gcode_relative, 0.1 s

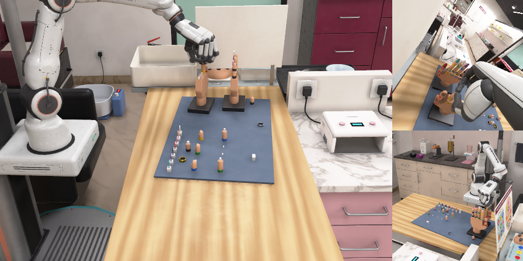R 605 320 180, 9 -5 -100, 95 -29 10, 0, tips 24 54 153, 27 75 156, 9 63 89, -14 60 79, -31 59 72. Base. Camera 714 -1308 823, -8 86 -50, 100 8 -2

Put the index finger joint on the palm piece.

G91 G1 X-0.9 Y-1.1 Z0.8 A1.0 B-0.5 C1.0 S0.2
